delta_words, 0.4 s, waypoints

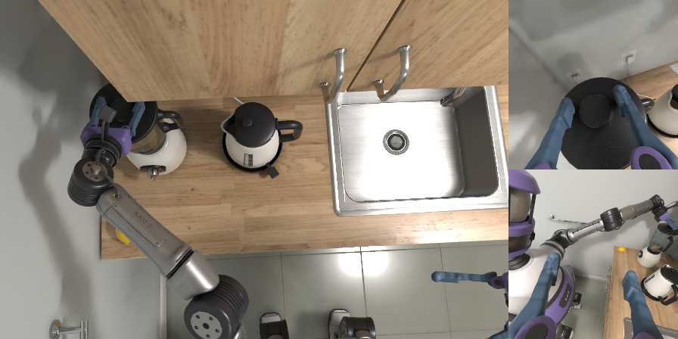R 320 703 -111, -88 41 -23, -15 22 96, 100. L -277 858 284, 5 53 85, 100 0 -5, 66. Camera 1247, 1 99 17, 100 -1 0

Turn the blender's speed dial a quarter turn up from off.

R right 0 L left 2 up 23 near 58 tipaway 2 ccw 4 tipright 6
